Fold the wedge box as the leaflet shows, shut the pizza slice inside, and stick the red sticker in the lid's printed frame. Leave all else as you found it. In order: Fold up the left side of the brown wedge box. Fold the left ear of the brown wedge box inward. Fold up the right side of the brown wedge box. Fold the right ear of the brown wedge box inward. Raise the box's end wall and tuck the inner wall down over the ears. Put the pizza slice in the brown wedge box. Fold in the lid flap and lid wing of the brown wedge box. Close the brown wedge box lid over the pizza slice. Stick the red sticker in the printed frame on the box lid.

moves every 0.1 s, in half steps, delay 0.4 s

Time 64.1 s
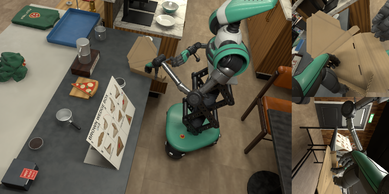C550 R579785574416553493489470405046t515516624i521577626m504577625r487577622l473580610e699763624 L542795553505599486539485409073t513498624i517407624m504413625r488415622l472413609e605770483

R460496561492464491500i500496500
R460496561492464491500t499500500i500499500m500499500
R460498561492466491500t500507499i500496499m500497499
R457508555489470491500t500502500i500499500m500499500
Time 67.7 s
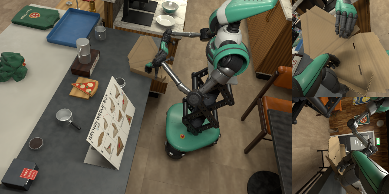C550 R552793591442570458539479410010t515527625i521552625m504552625r487550622l472552609e647768651 L542795553505599486539485409073t513498624i517407624m504413625r488415622l472413609e605770483

Ri499486494
Rm500494498
Rt503523491
R499504502
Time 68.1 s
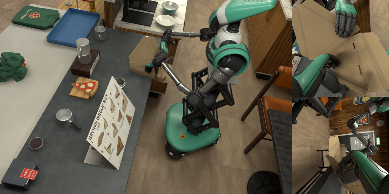C550 R552793591442570458539479410000t515537623i521550624m505549623r487548622l472551609e647768651 L542795553505599486539485409073t513498624i518407624m504413625r488415622l472413609e605770483

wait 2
R503504500501502498500 L507528498488504492500
R504504498501506498500 L505528497488506492500
R508506497501508498500i495486493 L505528497490510494500
R512506495501512498500t503524490r501496498 L504530495490512494500
R516506490501514498500 L504528495488514495500
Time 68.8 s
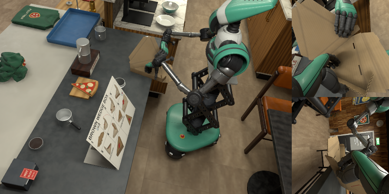C550 R551793591442570458539479410000t516536623i524549624m505548624r487547622l473549609e647768651 L542795553505599486539485409073t513498624i518407624m504413625r488415622l472413609e604770483

R516504490500514500500 L502528494487514494500
R514504491500512500500 L502528494488512495500
R511504491498510499500 L501528496490508494500
hold
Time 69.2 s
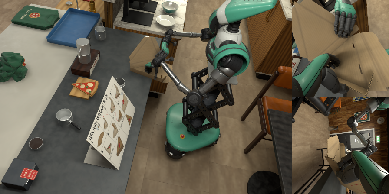C550 R553793590439570463533480408000t515535623i523548624m505548624r487547622l473549609e652769651 L541795553504599486533485407073t515498624i518407624m504413625r488415622l472413609e603769483

hold
L502528494488502495500
hold
hold
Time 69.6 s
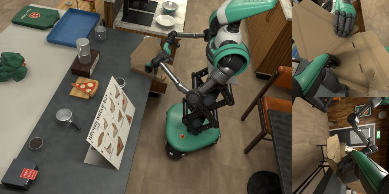C550 R555793589436570468525479405000t515535624i523548624m505548624r487547622l473549609e656769651 L541795553503599485527485405073t515498624i520407624m504413625r488415622l472413609e602768483

hold
R501504496501502498500 L501528496
R501506496501504498500 L500528497488502495500
R501506493498506499500 L497528497488504495500
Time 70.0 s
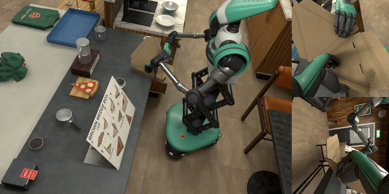C550 R555793589436570468525479405000t515535624i523547624m505548624r487547622l473549609e656769650 L541795553503599485526485405073t515498624i520407624m504413625r488415622l472413609e602768483

R501504493498506499500t505525489m500494497 L494528498487504497500
R502504491 L493528499489504498500
R501506493500504497500 L494530498
hold
hold
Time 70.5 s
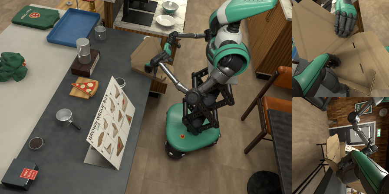C550 R556793589435570470522479405000t515535624i523547623m505548624r487547622l473549609e657769650 L540795553504599485524484404072t515498624i521409625m504413625r488415622l472413609e601768484

R501506496 L498528496
hold
hold
R500502497500500500500t503514496i498495498m501498499r501498499
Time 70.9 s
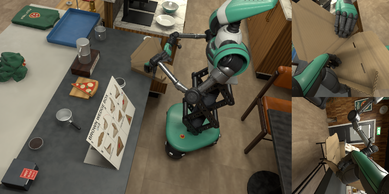C550 R556793589435570472520480404000t514534624i522546623m504547624r487547622l473549609e658769650 L540795554503599485523484404071t515498624i522411625m504413625r488415622l472413609e600767484

R500502500500498500500t501500500i500500501m500499500r500499500
R497504503498486499500t500499500i500501500m500501500r500501500l500501500
R495504506498474499500t500499500i501502500m499502500r500502500l500502500
R495500503496480502500t500499500i501503500m500503500r500503500l500503500
R495492496493492505500t501499499i501503500m500504500r500504500l500504500
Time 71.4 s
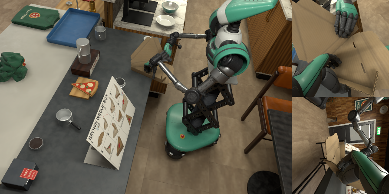C550 R556793589434570471520480404000t514533624i522547624m504548624r488548622l473549609e658769650 L540795554503599485522484404071t515498624i522411625m504414625r488415622l472413609e600767485

R498488490492502506500t500494500i501512501m500514501r500512500l499513501
R498486487492502509500t500489499i501520502m500519501r500521500l499518501
R499486486492504509500t499485498i499520501m500522501r500526501l499519501
R499486486492502509500t499485499i499518501m500516501r500517499l500513500
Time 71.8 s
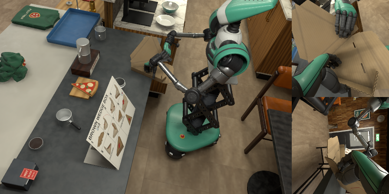C550 R556792589437568462532478408007t515528625i523549624m504550624r488550622l473552609e655769651 L540795554503599484522484404071t515498624i522411625m504414625r488415622l472413609e600767485

R499488483492504509500t499489499i498511500r500509499l501511499
R499490483492504509500i498506500m500504500
R500490482492504509500t499500500
R500488482492502509500t499503500i499501500l500502500
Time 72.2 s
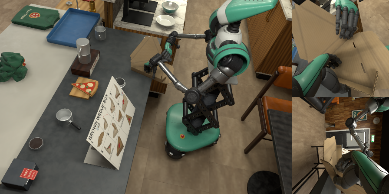C550 R556789586433562460531475408046t516511623i523571625m504573625r487575623l472573610e658770649 L540795554503599485522484404071t515498624i522411625m504413625r488415622l472413609e600767485

R500490482491502508500t498506500
R498492485491502508500t497507500
R499494483492504509500t497509500
R498494485493504508500t497509500
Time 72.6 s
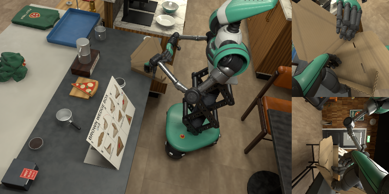C550 R557786582428555458531472409058t517504624i521577625m504577625r487578622l473579609e661771646 L540795554503599484522484404071t515498624i522411625m504413625r488415622l472413609e600767485

R498496487495502506500t498511500
R497500497t499512500
R497506521496500502500t499512500
R499512544492500501500t500512500
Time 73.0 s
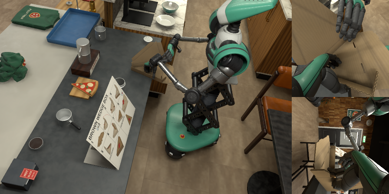C550 R557784579424548457530468410056t515506624i521577625m504577625r487578622l473580609e664773642 L540795554503599484522484404071t515498624i522411625m504413625r488415622l472413609e600767485

R505522552489500501500t501509500
R510532549490502499500t503506500
R518540537490502496500
R523542525490500496500t503501500
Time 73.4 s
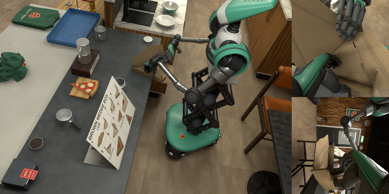C550 R557784583423545456531466411048t512514624i521577625m504577625r487578622l473580609e666773641 L540795554503599485522484404071t515498624i522411625m504413625r488415622l472413609e600767485

R515530513t502500500
R503516505t501497500
Rt500496500
hold
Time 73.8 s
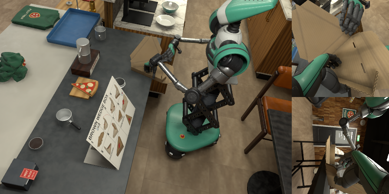C550 R561791590423542453530459414043t514519624i521577625m504577625r487578622l473580609e671773639 L540795554503599485522484404071t515498624i522411625m504413625r488415622l472413609e600767485

Rt500499500
Rt500501500
hold
R493502502
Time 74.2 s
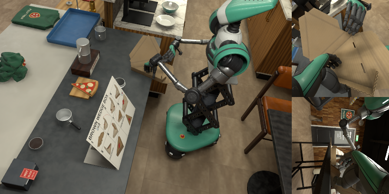C550 R562793591423542452530458414046t515516624i521577625m504577625r487578622l473580609e671773639 L540795554503599485522484404071t515498624i522411625m504413625r488415622l472413609e600767485

hold
R494502500
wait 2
R521506503503508497500
R544508501508516494500
R540494482511520494500
R512474460511522494500
